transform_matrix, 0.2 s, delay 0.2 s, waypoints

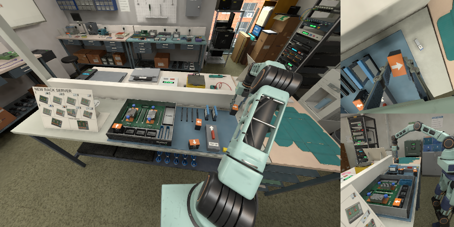R 587 -348 129, 0 -1 -100, -34 -94 1, 37. Base. Head -1 47. Camera 0 133 698, 68 -1 -73, -2 -100 0
matrix: 0.940 -0.340 -0.001 0.587 -0.340 -0.940 -0.005 -0.348 0.001 0.005 -1.000 0.129; gripper: 0.037
base: 0.000 0.000 0.000
head: -0.018 0.820

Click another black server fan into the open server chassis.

matrix: 0.983 -0.184 -0.004 0.576 -0.184 -0.983 0.000 -0.280 -0.004 0.001 -1.000 0.167; gripper: 0.026
